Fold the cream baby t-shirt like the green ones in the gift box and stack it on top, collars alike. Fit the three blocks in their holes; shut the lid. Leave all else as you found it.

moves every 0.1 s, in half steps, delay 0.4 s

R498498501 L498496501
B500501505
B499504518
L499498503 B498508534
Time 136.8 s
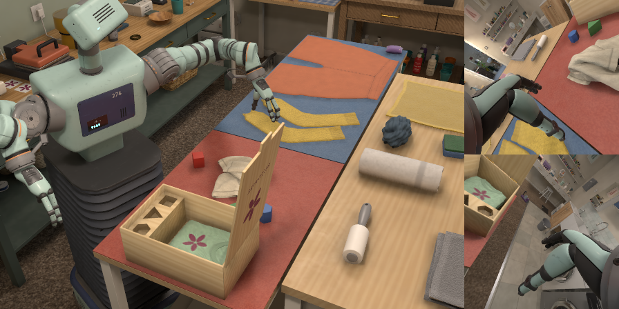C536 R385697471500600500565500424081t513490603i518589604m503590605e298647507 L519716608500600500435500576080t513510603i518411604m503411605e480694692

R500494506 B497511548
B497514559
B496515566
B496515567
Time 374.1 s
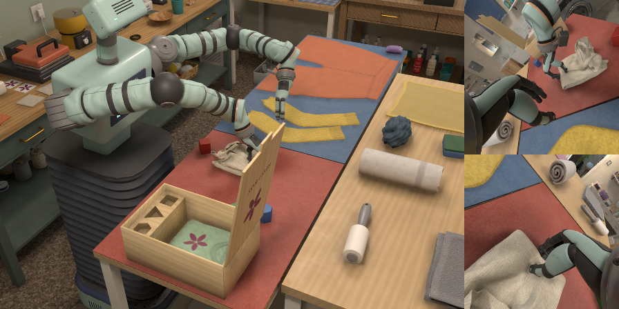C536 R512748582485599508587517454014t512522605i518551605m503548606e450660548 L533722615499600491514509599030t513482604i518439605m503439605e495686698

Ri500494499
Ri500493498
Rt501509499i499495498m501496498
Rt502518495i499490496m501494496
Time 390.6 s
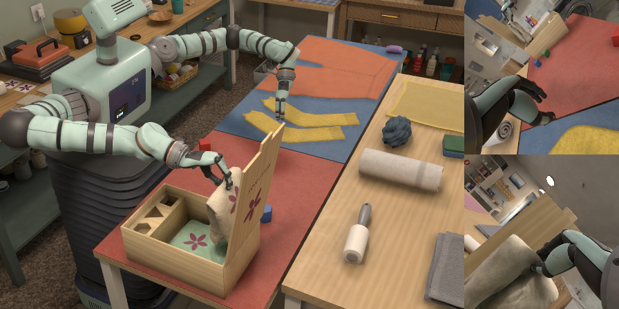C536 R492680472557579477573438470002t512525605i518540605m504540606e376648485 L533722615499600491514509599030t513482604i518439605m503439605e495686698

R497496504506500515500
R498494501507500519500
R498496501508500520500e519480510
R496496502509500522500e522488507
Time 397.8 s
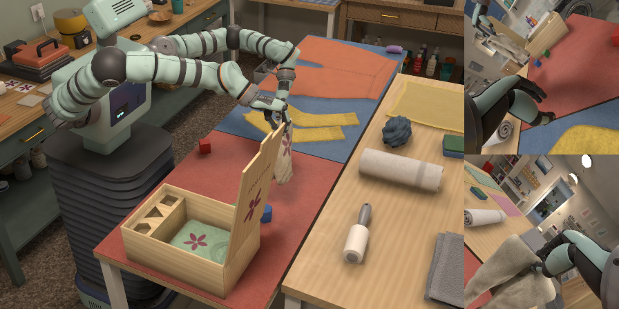C536 R530683530532594488588466468002t512525605i518539605m504540606e425630522 L534722615499600491514509599030t513482604i518439605m503439605e495686698

hold
hold
hold
hold
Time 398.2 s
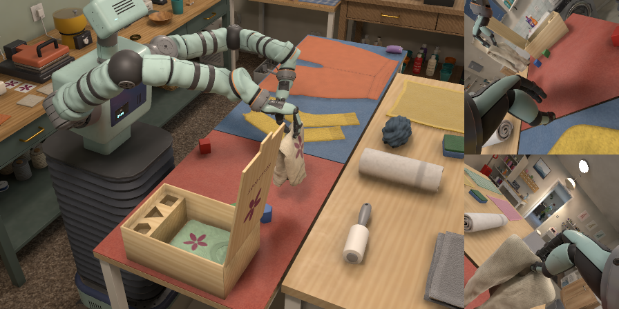C536 R536687533535593488587462469002t512525605i518539605m504540606e430633526 L534722615499600491514509599030t513482604i518439605m503439605e495686698

hold
R496498497
hold
hold
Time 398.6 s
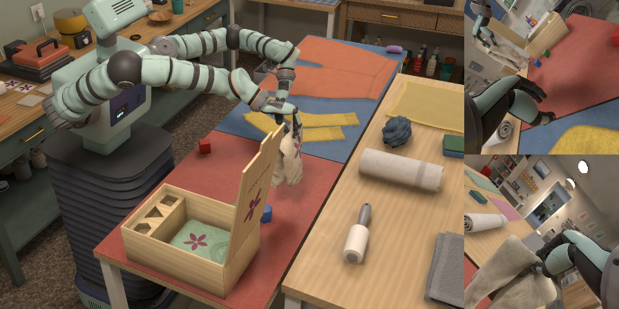C536 R536687533536593488587462469002t512525605i518539605m504540606e430633526 L534722615499600491514509599030t513482604i518439605m503439605e495686698

R495496498
hold
R501500502
R520516508498500496500
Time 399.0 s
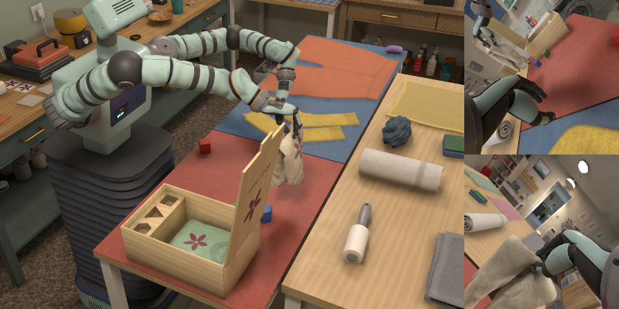C536 R536687533536593488587462469002t512525605i518539605m504540606e430633525 L534722615499600491514509599030t513482604i518439605m503439605e495686698

R537532515497500495500
R546542514499498494500
R542548512499498494500
R531550508498498492500
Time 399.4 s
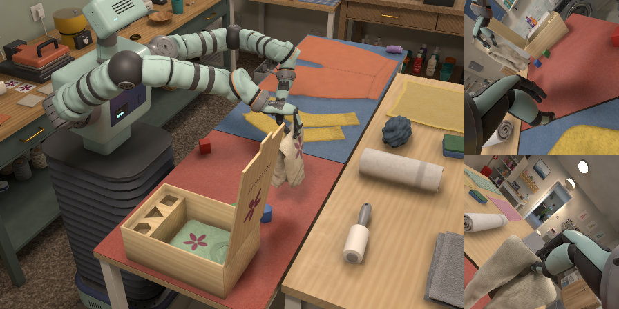C536 R538689534536592487587461469002t512525605i518539605m504540606e432635526 L533722615499600491514509599030t513482604i518439605m503439605e495686698

R514548506
R495550507499500498500e516528510
R478550509502500504500
R467544515504500507500
